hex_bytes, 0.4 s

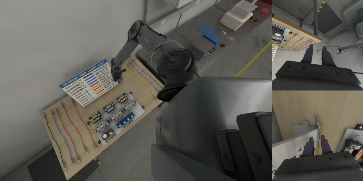R -184 876 468, -14 98 10, 81 17 -55, 26. L -155 749 -327, -68 73 5, -24 -16 -96, 31. Base. Head -87 67. Camera 965, 0 92 39, 100 0 0

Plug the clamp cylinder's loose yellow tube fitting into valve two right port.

99782F9217F87C06E0BA5800800800800800800AAF800800800800800
